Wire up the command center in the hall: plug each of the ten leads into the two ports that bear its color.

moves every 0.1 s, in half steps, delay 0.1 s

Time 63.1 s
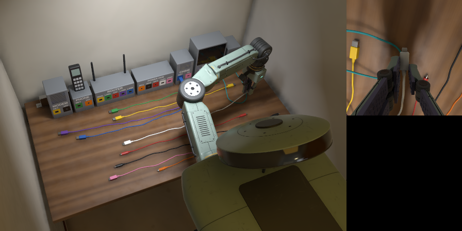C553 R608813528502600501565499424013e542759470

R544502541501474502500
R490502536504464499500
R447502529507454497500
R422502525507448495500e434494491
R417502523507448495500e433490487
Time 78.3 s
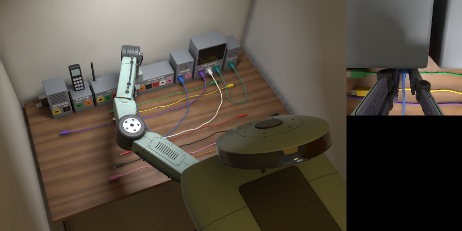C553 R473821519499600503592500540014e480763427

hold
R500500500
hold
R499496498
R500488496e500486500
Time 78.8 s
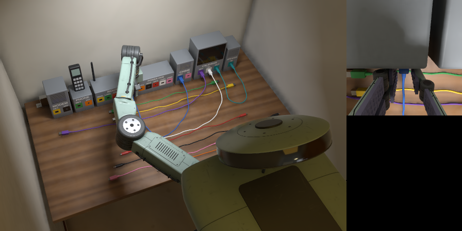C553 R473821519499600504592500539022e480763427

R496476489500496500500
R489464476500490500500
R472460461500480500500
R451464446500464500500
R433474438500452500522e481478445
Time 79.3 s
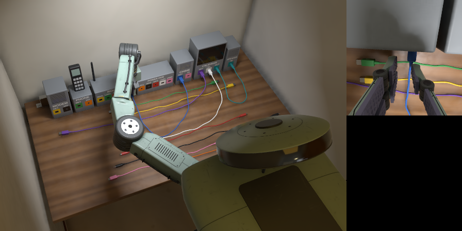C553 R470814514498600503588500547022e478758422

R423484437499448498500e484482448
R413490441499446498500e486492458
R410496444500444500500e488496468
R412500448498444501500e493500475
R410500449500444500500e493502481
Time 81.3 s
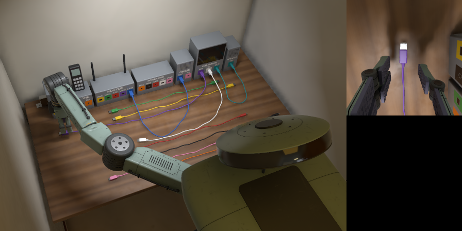C553 R409821473497600499473500596041e471764407

R502538499500502500500
R502534499
R500526500
R500518500
R500512500
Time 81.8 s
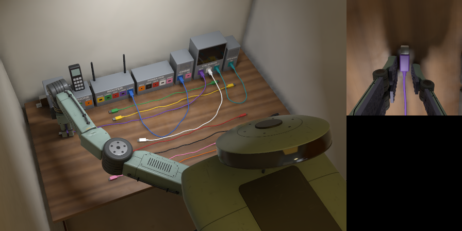C553 R409830473497600499474500597022e471768406

hold
R500504500500500500478
hold
hold
hold
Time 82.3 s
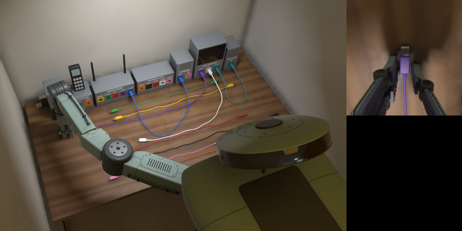C553 R409830473497600499474500597019e471768406

hold
hold
hold
hold
hold
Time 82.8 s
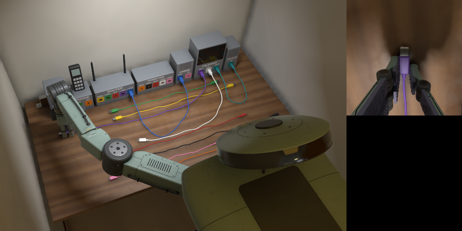C553 R409830473497600499474500597014e471768406

hold
R501494502
R503482503501502502500
R509464507500508500500
R519448512500514500500e504466499
R542442525500528500500e502462495
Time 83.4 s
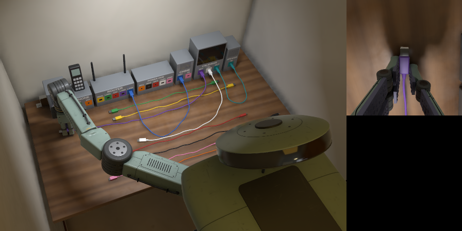C553 R410827474496600499477500597014e471766405

R560442535500542500500e503466490
R574456542499552498500e506468493
R581472544499554498500
R585488544499556498500
R582498541499556498500
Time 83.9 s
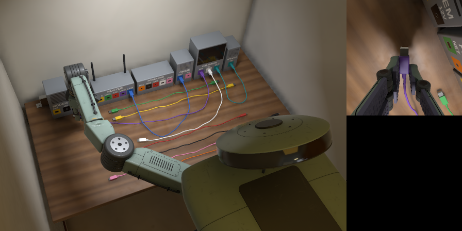C553 R429813485496600500522501598014e472757403

R581500540499554498500e503496507
R582500541499554498500e505496509
R582500541500556500500e505498518
R581502540500554500500e505502518
R574506538499550498500e507504523
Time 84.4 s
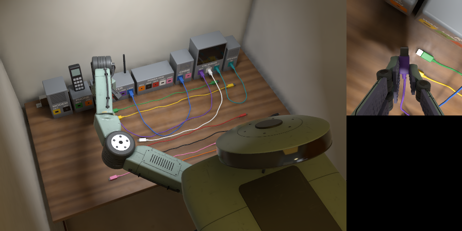C553 R452813496496600502568501573014e473756407

R566510539499546498500e508508531
R550518541499536498500e508516533
R532526539502526499500e508516531
R518528531502518499500
R513524523500512500500
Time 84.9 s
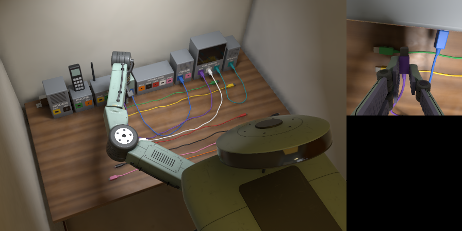C553 R466818507498600503589501545014e475760415

R509516518500508500500
R504510511500506500500
hold
hold
hold
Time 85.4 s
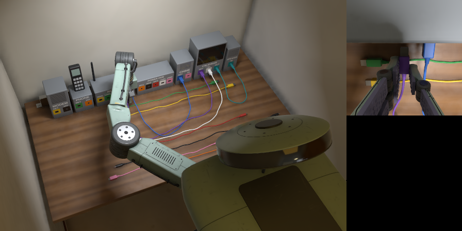C553 R468821510498600503592500539014e476761418

R497498508
R495496515502498499500
R496498517
R495500515
R493500515
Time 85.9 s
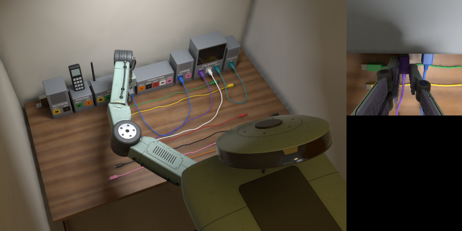C553 R466821513499600503592500540014e477762421

R491500516
R492500518
R491500521
R491500521
R492500518
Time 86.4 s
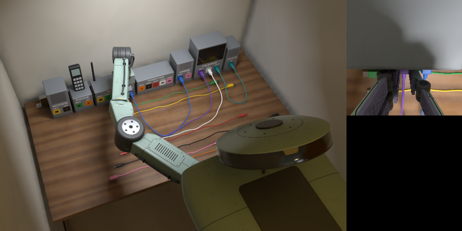C553 R465821516500600502591500540014e479763426

hold
hold
R495500510
R498500505
R499500503
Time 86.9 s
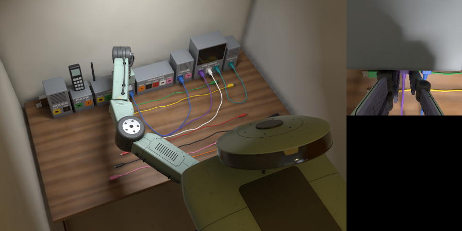C553 R465821516499600502591500540014e479763425

R501500502
hold
hold
R499500503501502502510
R501500502500502500508
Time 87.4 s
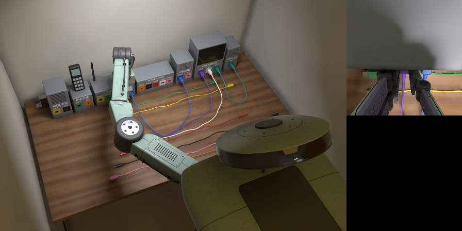C553 R465821516499600503591500540014e479763425

R500500500
hold
R500498500
R501492497e500488494
R502484495501498502500
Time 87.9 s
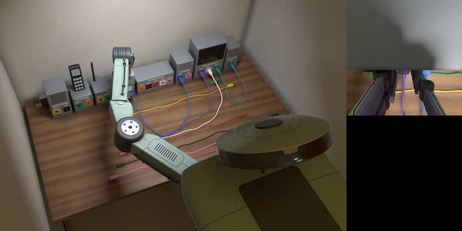C553 R465820516499600503592500540022e479762425

R504472488501494502500
R506464483502488499500
R506464476503476501500
R508468471503464501522
R509476469504454500500e489472461
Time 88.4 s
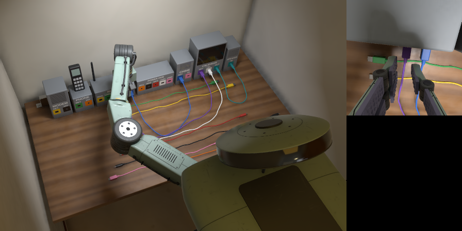C553 R467812510497600505583500556022e476757418

R509484469505450502500
R506492472503450503500
R505496474503448503500
R504500477501448504500e499482481
R504500477501448504500e501480485
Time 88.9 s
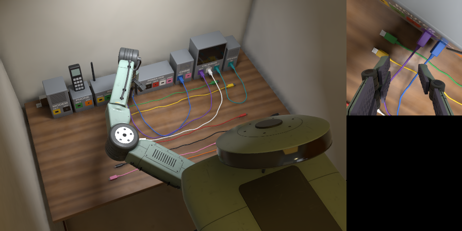C553 R469809503491599505547500588044e475751409

R507500478501450504500e501482487
R504502477501450504500e502482489
R504500477500448504500
R505500479500448504500
R505498479500450504500e497506497
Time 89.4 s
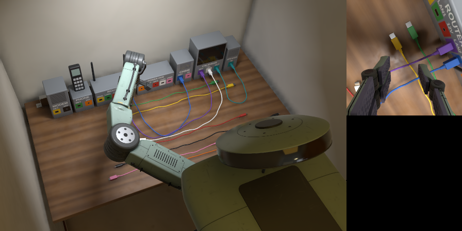C553 R470809497485599501505500600044e475747406

R504498477500450504500e494512496
R506496481500456504500
R504496483500466504500
R504496488499474503500
R500498494498484501500
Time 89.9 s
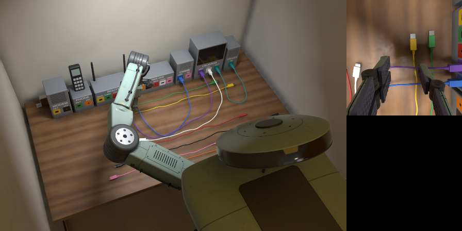C553 R471808492482598494465499594044e475747405

R499498498
hold
hold
hold
B501501500
B508505500
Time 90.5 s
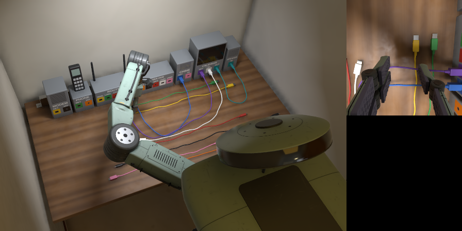C553 R471808491482598493461500592044e475747406

B518511500
B523515500
B518512500
hold
hold
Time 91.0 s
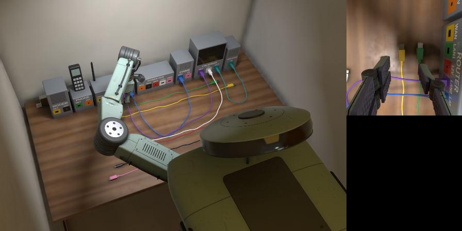C553 R462809497483598493461500592044e466747411

hold
hold
hold
hold
R502508499
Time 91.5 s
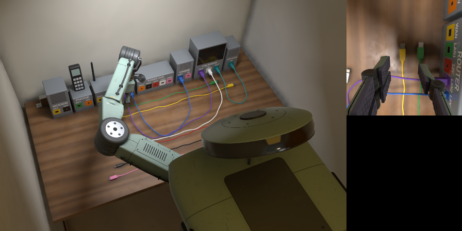C553 R463808497482598493461500592044e467747411

R502518499
R501532497
R500542496
R501536497
R502522499
